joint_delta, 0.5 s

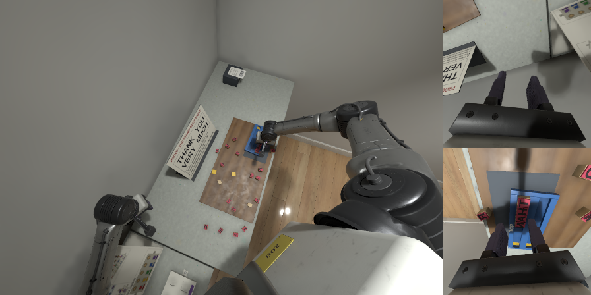R joints 24 60 -76 84 56 -45 82, 334 -449 93, 1 -2 -100, 74 67 -1, 40. L joints 22 34 -43 115 41 -105 51, 400 189 298, 0 0 -100, 0 100 0, 40. Torso joints 722. Base. Head -40 69. Camera 203 -36 966, 28 -23 -93, -64 -77 0

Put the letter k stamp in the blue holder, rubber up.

R498498371685290461185500 B500500500
